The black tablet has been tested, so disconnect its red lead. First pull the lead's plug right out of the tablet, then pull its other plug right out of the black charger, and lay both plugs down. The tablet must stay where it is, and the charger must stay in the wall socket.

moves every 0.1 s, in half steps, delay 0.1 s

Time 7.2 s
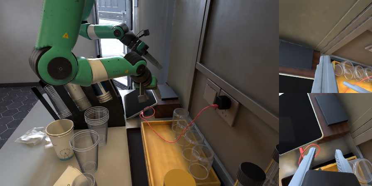C527 R514593413531578555595480476042e451531340 L522572444573566484524453415000e419523471

R465544501486474497500 L434600552534516523500
R467542501486472497500 L432598557535516524500
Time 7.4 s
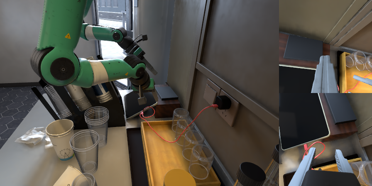C527 R511597414527580554596478484042e453531339 L517580448568572487523463410000e416522468

R467542501487472499500 L431596558535514524500
R469540500487472499500 L426594557535514524500
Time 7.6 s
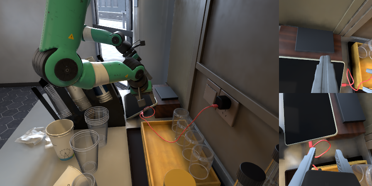C527 R508600414523582552597477493042e454531340 L511589453562578492521474406000e415522463

R470538501487474499500 L425590555535512524500
R475532500487478499500 L431576547530512521500e497498463
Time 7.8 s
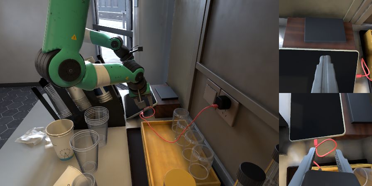C527 R505604414520584551597476502042e455532340 L505597458557582498518486403000e414521460

R480524500490482499500 L445558535523510517500e500500466
R489514500 L465536521513506513500
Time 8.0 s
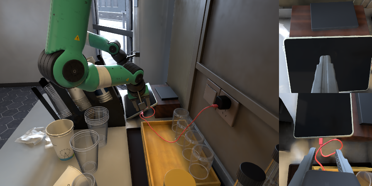C527 R503607414517586549597476509042e457532340 L499604462552585504515495401000e414521457

hold
R499502501 L496504504503500503500
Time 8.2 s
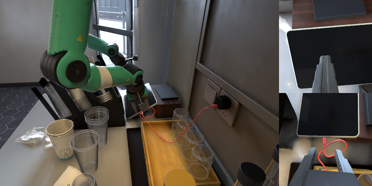C527 R502608414515586548596476513042e457533340 L496607463549587506513499401000e414521455

hold
hold
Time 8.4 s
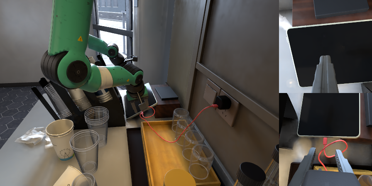C527 R502608414515586548596476513042e457533340 L496607463549587506513500401000e414521456

hold
R501510504 L506512503
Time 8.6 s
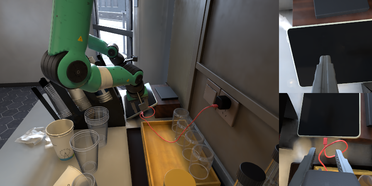C527 R502608414515586548596476513042e457533340 L496607463548587507513500401000e414521456

R503520511 L511524506
R506532520 L518536507
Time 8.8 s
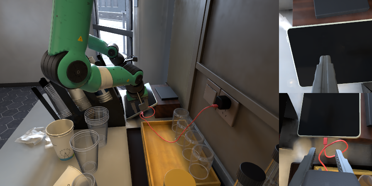C527 R502609414515586548596476513042e458533341 L496608464548587507513500401000e415522455

R506540525 L521540507
R504540527 L518534504
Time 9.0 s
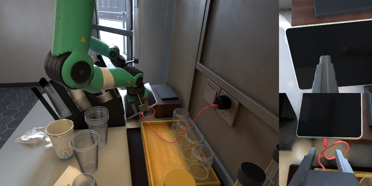C527 R503612416515586548596476513042e461534343 L498611464548587507513500401000e418524453

R503534525 L514526503
R503526520 L507516501
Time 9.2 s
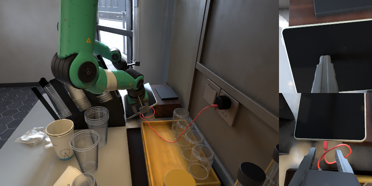C527 R503615419515586548596476513042e463535345 L500614465548587507513500401000e420525453

R503518517 L507512501
R503512508
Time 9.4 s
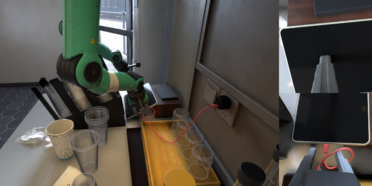C527 R503618420515586548596476513042e464535347 L500615465549587507513500401000e421525453

hold
hold
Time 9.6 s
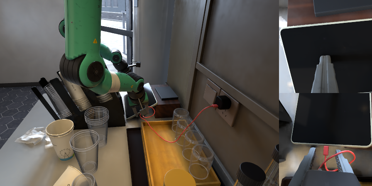C527 R503619421515586548596476513042e465535347 L500615465549587507513500401000e421526453

R503500500499500499460
R503498500499500499460
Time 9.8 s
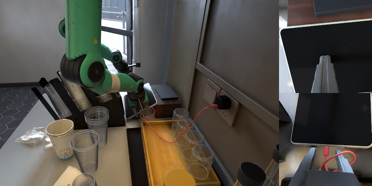C527 R503619421515586548596476513042e465535347 L500615465549587507513500401000e421526453

R503498500500500500460
R503498500500500500466
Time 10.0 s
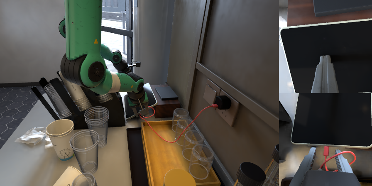C527 R503619421516586548596476513026e465535347 L500615465549587507513500401000e421526453

hold
R501500499
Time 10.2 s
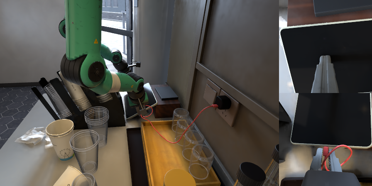C527 R503619422516586548596476513011e465535347 L500615465549587507513500401000e421526453

hold
hold
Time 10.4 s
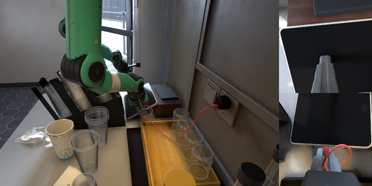C527 R503619422516586548596476513011e465535347 L500615465549587507513500401000e421526453

hold
hold
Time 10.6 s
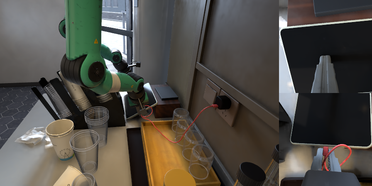C527 R503619422516586548596476513011e465535347 L500615465549587507513500401000e421526453

R501500493
R503500489
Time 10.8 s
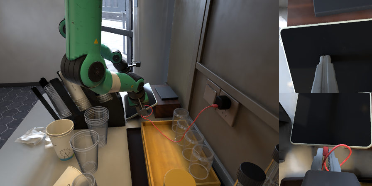C527 R503619422516586548596476513011e465535347 L500615465549587507513500401000e421526453

R504500476
R508498472
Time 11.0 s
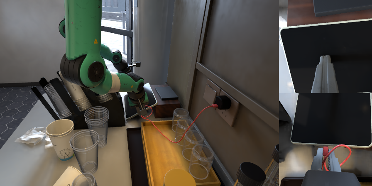C527 R503619420515587548596476513011e464535347 L500615465549587507513500401000e421526453

R508498469
R507498473
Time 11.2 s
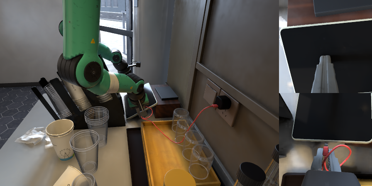C527 R504619418515587548596476513011e462535346 L500615465549587507513500401000e421526452

R504500482
hold
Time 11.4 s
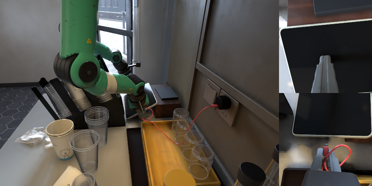C527 R504619415515587548596476513011e461534345 L500615465549587507513500401000e421526452

hold
hold
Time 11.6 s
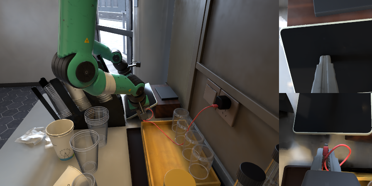C527 R504619415515587548596476513011e461534345 L500615465549587507513500401000e421526453

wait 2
R506500497
hold
R506500497
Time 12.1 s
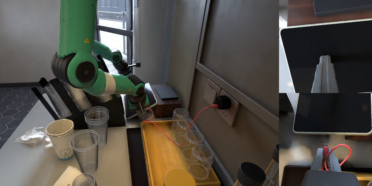C527 R504619415515586548596476513011e460534345 L500615465549587507513500401000e421526453

hold
hold
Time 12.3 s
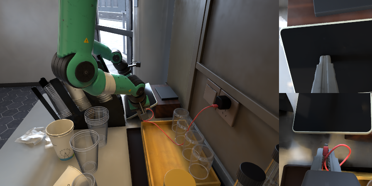C527 R504619414515587548596476513011e460534345 L500615465549587507513500401000e421526453

R503512500496500507500 L503500500
R501528501493502513500 L497484500
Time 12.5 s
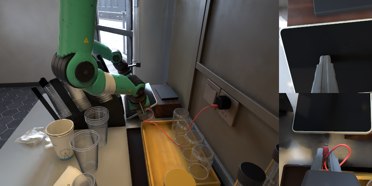C527 R505619414515587547596477513011e461535346 L500615465549587507513500401000e421526453

R501540501490502516500 L493462499
R499542501489502514500 L484444499
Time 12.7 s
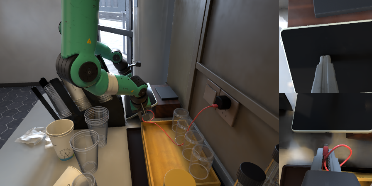C527 R505623415511589545597482513011e463535349 L500612465548587507513500401000e419525452

R497536500 L483444497
R500526500496500504515 L486454497
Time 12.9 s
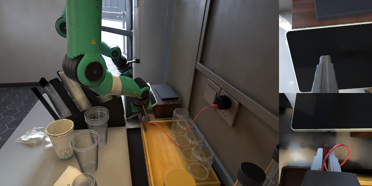C527 R505626415508590542598485513011e465536352 L498607465548587507513500401000e416523451

R499514499 L492472497
hold
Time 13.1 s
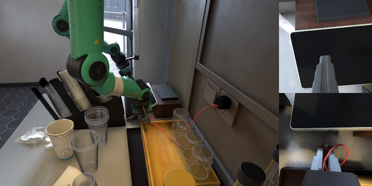C527 R505628415507590542598486513019e466536352 L497604464548587507513500401000e414521451

hold
hold
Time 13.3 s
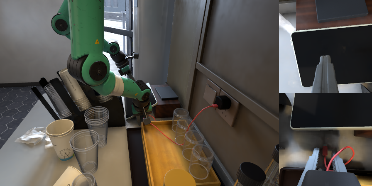C527 R504628415507590542598486513026e466536352 L497603464548587507513500401000e414521451

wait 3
R499502501
hold
hold
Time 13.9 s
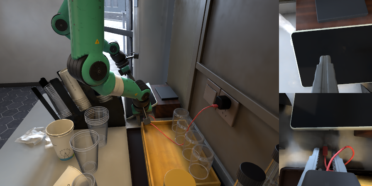C527 R504628415507590542598486513026e466536352 L497603464548587507513500401000e414521451

R499500501
hold
hold
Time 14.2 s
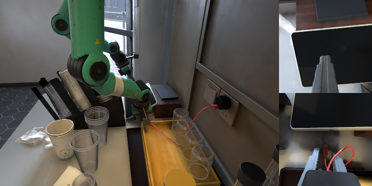C527 R504628415507590542598486513026e466536352 L497603464548587507513500401000e414521451

hold
R497478489504504496500 L510492487493500496540
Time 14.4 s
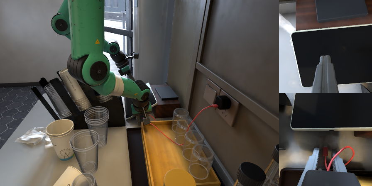C527 R504628415507590542598486513026e466536352 L497603464548587507513500401000e414521451

R496452479510508493500 L520484472484500490540
R494418469518516490500 L533472450475500483540
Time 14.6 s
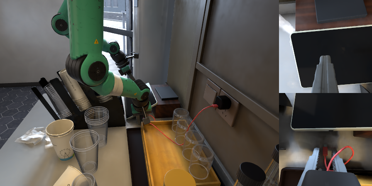C527 R504625413510589544598484511026e463535349 L498602462550586504513497401003e414521451

R497394469525524492500 L541464436466500477540
R506384469528530494500 L547458428463502475540
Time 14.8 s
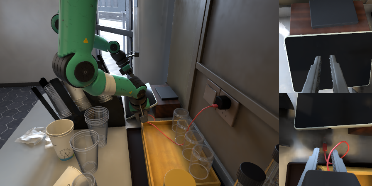C527 R503616411515586549598481504026e456533343 L502599457555583496513487402032e414521451

R514390469525536497500 L551456424460504475500
R525412466523542500500 L552454422460508475500
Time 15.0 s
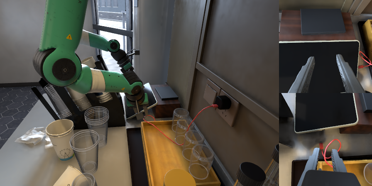C527 R504606408521582553598480493026e448530340 L506596451561578486511475404058e413521453

R534434460518544501500 L554454421458510475500
R538450456514546503500 L554454418459510476500
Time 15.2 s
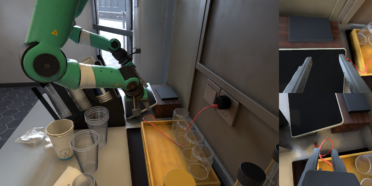C527 R507600404528579555596481479026e442527341 L510592444566571476506463407057e415522454

R538458453513548501500 L555452417458510477500
R538460453511548503500 L555452417459512479500
